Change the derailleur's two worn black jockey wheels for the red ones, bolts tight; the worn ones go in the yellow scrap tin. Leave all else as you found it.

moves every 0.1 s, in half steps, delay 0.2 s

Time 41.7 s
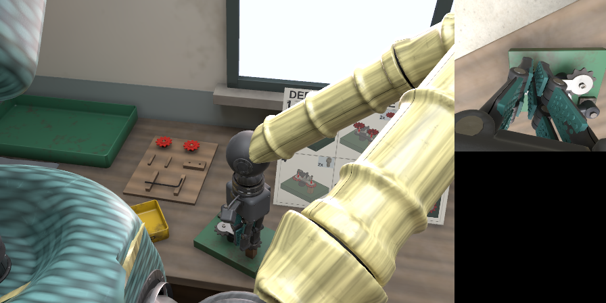C539 R508704424500600500438500579006e589567386

R510500499500404500500e509502492
R510500499500402500500e506500492
R510500502500402500500e504500493
R510500505500404500500e503502494
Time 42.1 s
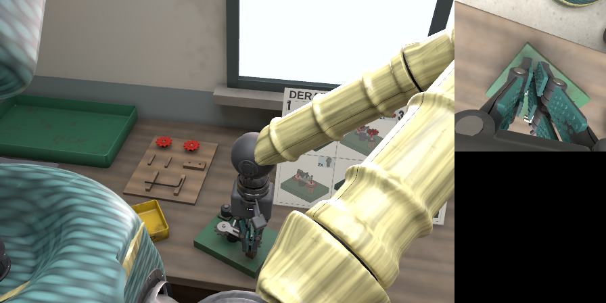C539 R510704423500600500402500518006e591567384

R508500506500404500500e504504496
R507500507501404499500e501502499
R505500509501402499500e500502500
R504500510500402500500e500502500
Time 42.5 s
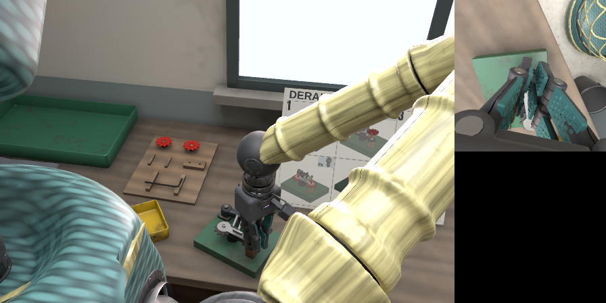C539 R512704423500600500421499439006e593568382

R503502511500404500500e500502503
R500502511501404501500e498504504
R497502511501404501500e498504504
R494502511501402501500e498506507
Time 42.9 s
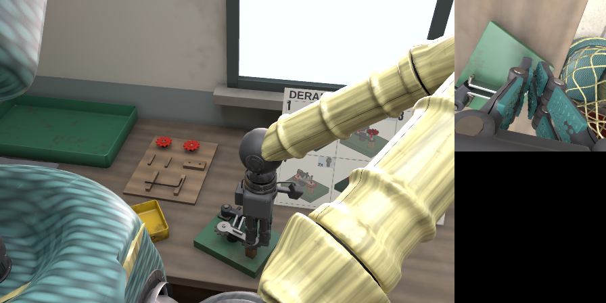C539 R514704426500600499484499401006e593568382

R494502511501400501500e498508507
R490502510501398501500e497506508
R488502508503398500500e494506508
R489502505501402501500e494504508
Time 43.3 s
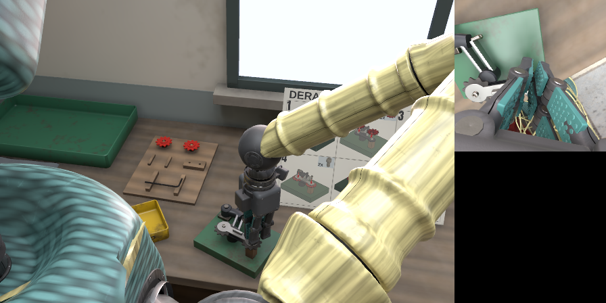C539 R513704428500600499556500417006e593569384

R489502505500412500500e497506508
R491502503500430500500e498506507
R494502500501464501500
R497502500
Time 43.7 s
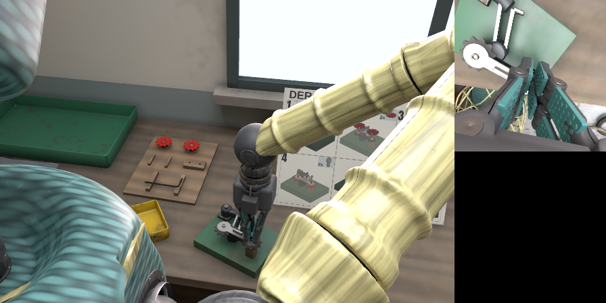C539 R511704430501600500597499476006e591569386

hold
hold
R499500501500500500500
hold
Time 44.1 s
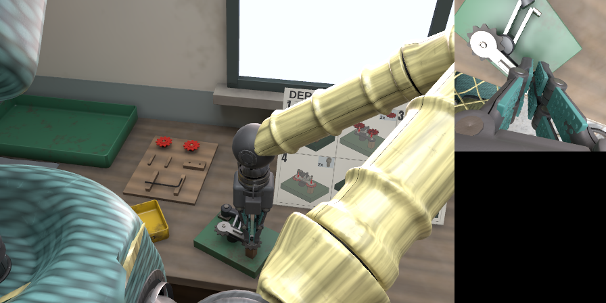C539 R511704430500600500600500492006e592570386

hold
hold
R500500500500500500500
hold
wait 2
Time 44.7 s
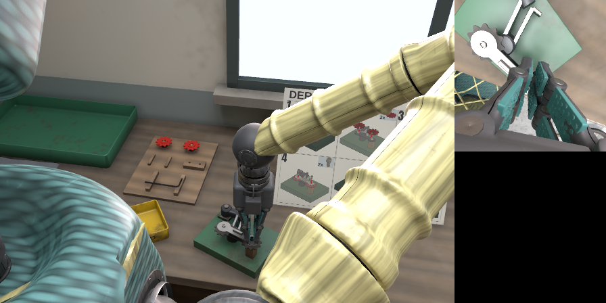C539 R511704430500600500600500493006e592570386

R499500501500500500510
R499500501500500500508
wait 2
R499500499500504500500
R503500497500532500500
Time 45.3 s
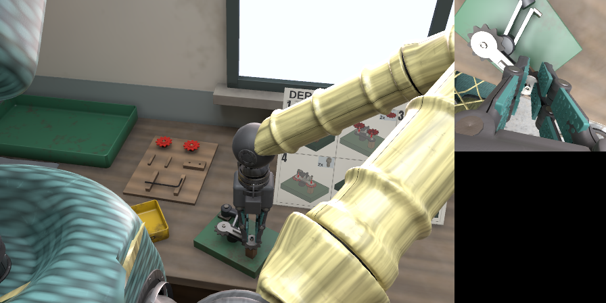C539 R510704430500600500600500493015e592570386

R507500499500566500500e503498494
R509500497501586499500e504498493
R510500493500596500500e502498493
R507500490500600500500e506498492
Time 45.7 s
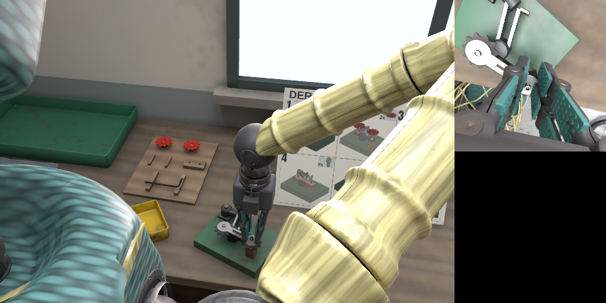C539 R511704430500600500595500468015e592569385

R506500489500600500500e504496493
R505500490499600499500e502496496
R502498490499600499500e503496494
R500498489500598500500e500496494
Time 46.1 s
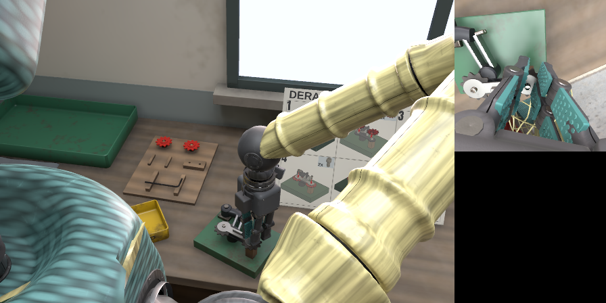C539 R513705428500600500547500412015e593569383

R499500487500596500500e496494498
R496500487500596500500e497496500
R493500490500596500500e494498503
R492500491499598499500e496498504
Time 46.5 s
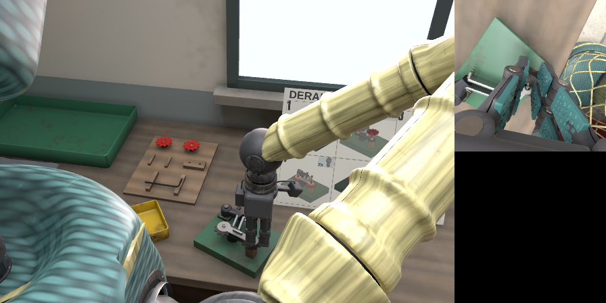C539 R514705425500600500474500403015e593568382

R490500493499598499500e497500506
R489498494500596500500e494498506
R489500497500596500500e493498507
R489500497500598500500e491500508
